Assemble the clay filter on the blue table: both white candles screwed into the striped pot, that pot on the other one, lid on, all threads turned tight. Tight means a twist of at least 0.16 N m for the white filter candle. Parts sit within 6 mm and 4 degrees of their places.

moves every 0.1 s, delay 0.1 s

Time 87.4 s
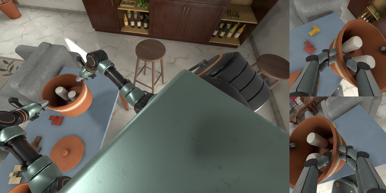C562 R408646358434575505545534583003t500489644i512509646m488509645e505619302 L371646319490575566580467551003t500509645i512490646m488489646e434620226

B498497543
B498496552
B498495559
B499495566
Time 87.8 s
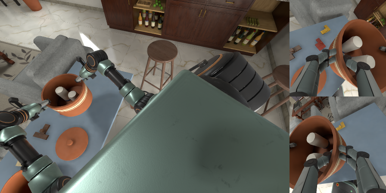C562 R408646358434575505545534583003t500489644i512509646m488509645e505619302 L371646319490575566580467551003t500509645i512490646m488489646e434620226

B498495571
B498495575
B498494577
B498494580
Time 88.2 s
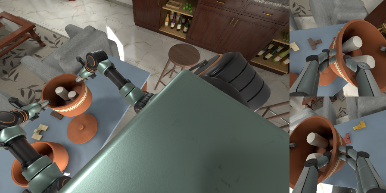C562 R408646358434575505545534583003t500489644i512509646m488509645e505619302 L371646319490575566580467551003t500509645i512490646m488489646e434620225

Rm500474485 B497494580
B497494579
B498494575
B498495573
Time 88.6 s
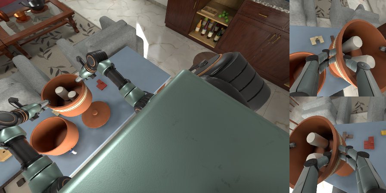C562 R408646358434575505545534583003t500489644i512509646m488509645e505619302 L371646319490575566580467550003t500509645i512490646m488489646e435620226

B498495567
B498495561
B499496554
B499497546
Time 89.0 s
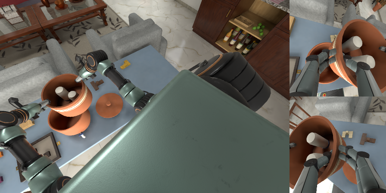C562 R408646358434575505545534583003t500489644i512509646m488509645e505619302 L371646319490575566580467550003t500509645i512490646m488489646e435620226

B499497537
B499498529
B499499519
hold
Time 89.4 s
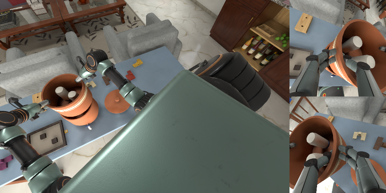C562 R408646358434575505545533583003t500489644i512509646m488509645e505619302 L371646319490575566580467550003t500509645i512490646m488489646e434620226

hold
hold
hold
hold
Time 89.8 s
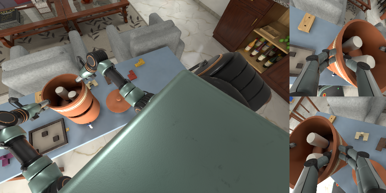C562 R408646358434575505545534583003t500489644i512509646m488509645e505619302 L371646319490575566580467551003t500509645i512490646m488489646e434620226

hold
R503496498500500500500 L502496497500500500500
R503498498t500528483i500477488m500473484 L502498497
R502501499 L501501498
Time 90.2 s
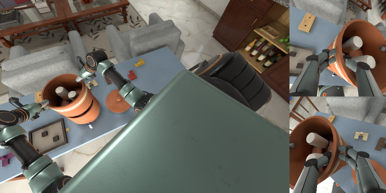C562 R408647358435576506546533583003t500489644i512509646m488509645e505619302 L371646319489575565579467551002t500509645i512491646m488489646e435620226

R501503499 L500502498
R500501499 L499501497
R501499498 L500499497
L501497497
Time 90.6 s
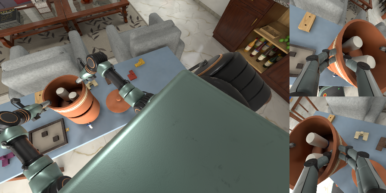C562 R407649358435576506546533583003t500489644i512509646m488509645e504619302 L370649319489575565579468551002t500509645i512491646m488489646e434619226

R503495498
hold
hold
R503498499 L502498498
R502501499 L501502498
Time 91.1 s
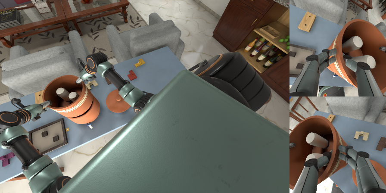C562 R407650358435576506546533583003t500489644i512509646m488509645e504619302 L370649319489575565579468551002t500509645i512491646m488489646e434619226

R502504499 L501505498
R503506498 L502506497
R503507498 L503506497
R503506498 L502506497
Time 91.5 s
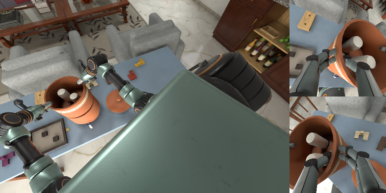C562 R407653359435576506546533583003t500489644i512509646m488509645e505619302 L370653320489575565579467551002t500509645i512491646m488489646e434620225

R503504498 L502504497
R503502498 L502502497
R503499498 L502498497
hold
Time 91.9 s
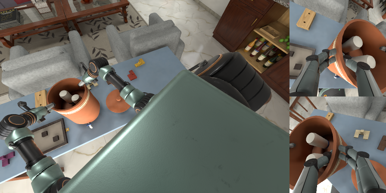C562 R406657359435575506546533583003t500489644i512509646m488509645e505619302 L370657319489575565579467551002t500509645i512490646m488489646e434620225

hold
hold
R503499498t500515493i500488495m500485493 L502498499t500483491i500513494m500514494
R503497498t500501500i500499500m500499500 L502497499t500501500i500501500m500501500
R503493498t500498500i500501500m500502500 L502492499t500502500i500499500m500499500
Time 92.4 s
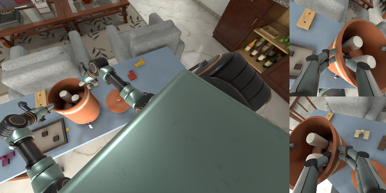C562 R406658359435575506546533583003t500489644i512509646m488509645e505619302 L370658320489575565579467551003t500509645i512490646m488489646e434620225

R502487499t500497500i500502500m500503500 L502486499t500503500i500498500m500498500
R503478499t500497499i500503499m500503499 L502478498t500503499i500497499m500497499
R505474498t500492500i500510499m500509500 L501474496t500508500i500493500m500493500
R514475499500500500500t500483500i500518500m500517501 L495474491t500516501i500483500m500484500
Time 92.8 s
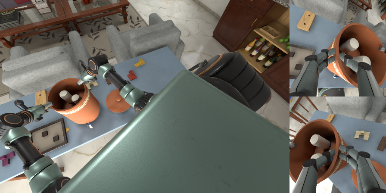C562 R406652359434575506545533583009t500485645i512512647m488511645e504619303 L369652320489574566580467551009t500513645i512487646m488486647e433619226

R525479500501500500500t500476500i500524500m500524501 L488476485t500519500i500481500m500482500
R539488500503501499500t500473501i500527501m500528501 L482481477t500515500i500485500
R549497501505502498500t500482500i500520500 L479486469
R549512500506503498500t500490500 L481491461
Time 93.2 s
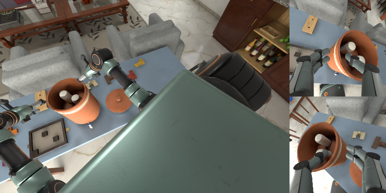C562 R416644359434575508546531583053t500463645i512534647m488533647e511622302 L364642314490575566580467551043t500530645i512470646m488470647e427619223

R541525500506504498500 L486495457
R532539500507504497500 L490498454
R526551500507504496500t500499500 L492500453
R522555499507504496500m500501500 L494500461
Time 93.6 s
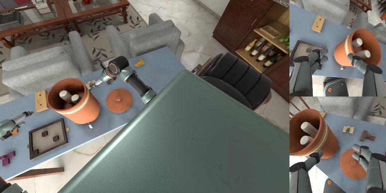C562 R434654360438576518551522583075t500454645i512545647m488545647e528627297 L357639296489575566580467551050t500534645i512467646m488467646e419620206

R521556499507504496500 L495499471
R521556500506504495500 L498499484
R522557501506504495500 L500499493
R520553501505504496500
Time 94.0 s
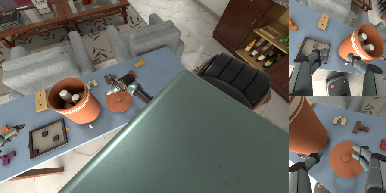C561 R444680361445578529557510582075t500453645i512546647m488546647e535629290 L355640283490575566580467551050t500534645i512467646m488467646e416618192

R516549501504503496500
R509542502503502497500
R503534503502501498500 L501499499
R500521502
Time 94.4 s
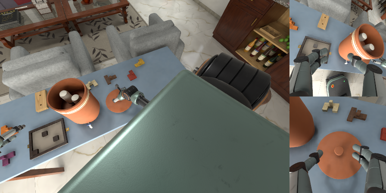C562 R450702362450579537561501579076t500453645i512546647m488546647e534629289 L355640283490575566580467551050t500534645i512467646m488467646e415618191

R499512501
R500504501
hold
R501498500
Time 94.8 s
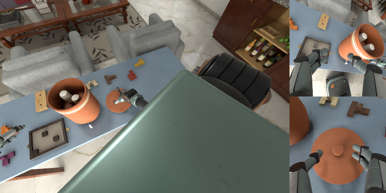C562 R450709363451579537561500579076t500453645i512546647m488546647e531628291 L355640283490575566580467551050t500534645i512467646m488467646e416618191

hold
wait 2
R501500501 L501499500
L501500501
hold
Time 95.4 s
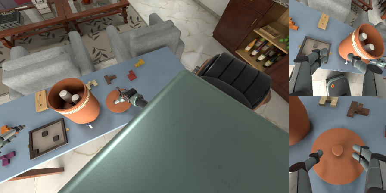C562 R450709363451579537561500579076t500453645i512546647m488546647e531628291 L355640283490575566580467551050t500534645i512467646m488467646e416618191

hold
hold
R499504501t500505500i500495500m500495500
R497510502
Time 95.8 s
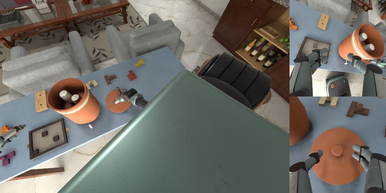C562 R450709363451579537561500579075t500453645i512546647m488546647e531628291 L355640283490575566580467551050t500534645i512467646m488467646e416618191

R496516503t500505500i500495500m500495500
R495517504t500505500i500495500m500495500
R497513503t500505500i500495500m500495500
R499508501t500505500i500495500m500495500
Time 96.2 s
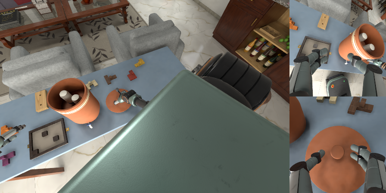C562 R448716365451579537561500579064t500459645i512540647m488540647e526627296 L355640283490575566580467551050t500534645i512467646m488467646e416618191

R500503500t500505500i500495500m500495500
Rt500505500i500495500m500495500
Rt500505500i500495500m500495500
Rt500505500i500495500m500495500
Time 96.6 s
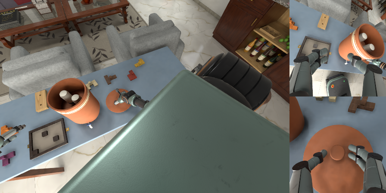C562 R447718365451579537561500579052t500465645i512534647m488534647e524627298 L355640283490575566580467551050t500534645i512467646m488467646e416618191

Rt500505500i500495500m500495500
Rt500505500i500495500m500495500
Rt500505500i500495500m500495500
Rt500505500i500495500m500495500
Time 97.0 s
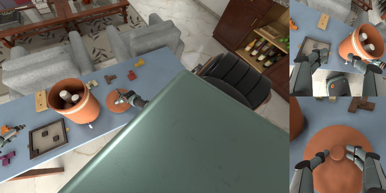C562 R447718365451579537561500579041t500470645i512529647m488529647e524627297 L355640283490575566580467551050t500534645i512467646m488467646e416618191

Rt500505500i500495500m500495500
Rt500505500i500495500m500495500
Rt500499500i500495500m500495500
Rt500499500i500495500m500499500
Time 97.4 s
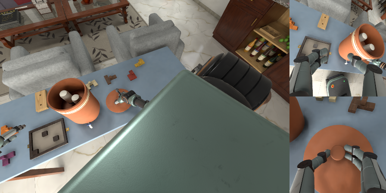C562 R447718365451579537561500579033t500473646i512522647m488524647e524627297 L355640283490575566580467551050t500534645i512467646m488467646e416618191

Rt500502500i500499500m500498500
Rt500516495i500492497m500490497
Rt500529488i500482493m500480493
Rt500532485i500478491m500476491
Rt500530486m500476491
R501496500 L502498499
R501492500t500529487
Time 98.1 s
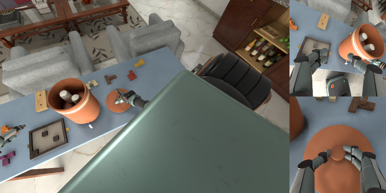C562 R448718365451579537561500579028t500477645i512521646m488523647e524627298 L355640283490575566580467551050t500534645i512467646m488467646e416618191

R501481500t500530486i500477491m500475490
R500469500t500533483i500474489m500472488
R500457499501498501500
R501446498501495501500
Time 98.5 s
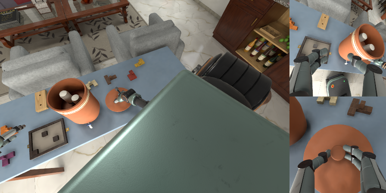C562 R448711364451579537561500579028t500477645i512521646m488523647e527627294 L355640283490575566580467551050t500534645i512467646m488467646e416618190

R501438500501491500500
R499435501500488500500
R498434501500485501500
R499435500500484501500
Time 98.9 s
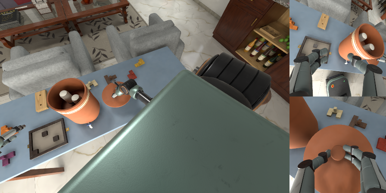C562 R448687365448579531551500586028t500477645i512521646m488523647e535628292 L355640283490575566580467551050t500534645i512467646m488467646e416618191

R499435500500484501500
R498435500501483501500
R498435500501483501500
R495436499500483501500
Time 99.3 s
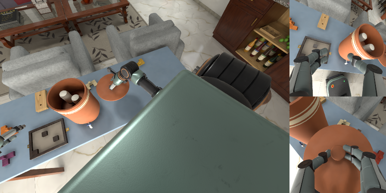C562 R447661364441579518529500596028t500477645i512521646m488523647e540627301 L355640283490575566580467551050t500534645i512467646m488467646e416618190

R486447495500483500500
R475460490500483501500
R461476484500484501500
R450487479500484500500
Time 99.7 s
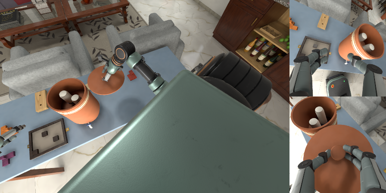C562 R440640362439579502504500600028t500477645i512521646m488523647e533623312 L355640283490575566580467551050t500534645i512467646m488467646e415618190

R446493477500484500500
R445495476500484501500
R446496476500484501500
R446496477500484501500
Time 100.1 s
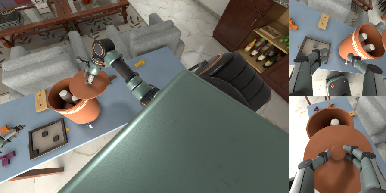C562 R418638353440579487479500598028t500477645i512521646m488523647e508619309 L355640283490575566580467551050t500534645i512467646m488467646e416618190

R449496478501485501500
R455495480501486501500
R468496486500490500500
R482496492500495500500
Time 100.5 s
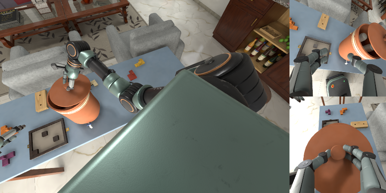C562 R394638342445579473457500590028t500477645i512521646m488523647e488607309 L355640282490575566580467551050t500534645i512467646m488467646e416618190

R494496497500498501500
R501495500
hold
hold
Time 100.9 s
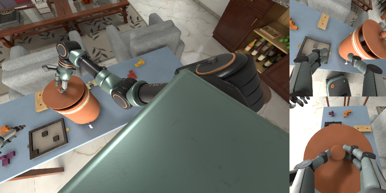C562 R389637340446579470452500588028t500477645i512521646m488523647e484602310 L355640282490575566580467551050t500534645i512467646m488467646e417618190

hold
hold
R503497499
R504496499
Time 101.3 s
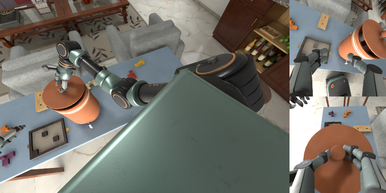C562 R389637340446579470452500588028t500477645i512521646m488523647e484602310 L355640282490575566580467551050t500534645i512467646m488467646e416618190

hold
hold
hold
R502501500501500500500
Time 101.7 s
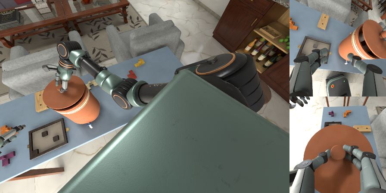C562 R389637340446579470452500588028t500477645i512521646m488523647e484603310 L355640282490575566580467551050t500534645i512467646m488467646e416618190

R501505499501500499500
R501509499501500499500
R501508499
R502507499t500532485
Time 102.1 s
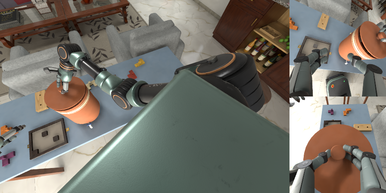C562 R388641340447580472452499588028t500477645i512521646m488523647e484602310 L355640282490575566580467551050t500534645i512467646m488467646e416618190

R503504499
hold
hold
hold
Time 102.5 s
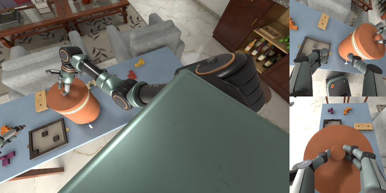C562 R388644340447580472452499588028t500477645i512521646m488523647e484603310 L355640282490575566580467551050t500534645i512467646m488467646e416618190

R502498500t500525490i500480493m500478492
R502497500t500509497i500493498m500492498
R505493501t500499500i500501500m500501500
R509488503t500498500i500502500m500502500
R515480506t500497500i500503500m500503500
R523479509500500499500t500496500i500505500m500505500
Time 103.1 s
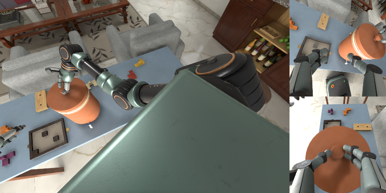C562 R390640341446580472452499588031t500475645i512522646m488524647e485603310 L355640283490575566580467551050t500534645i512467646m488467646e416618190

R531482511t500488500i500513500m500512500
R538486512t500483500i500519500m500517500
R544489513
R547490513
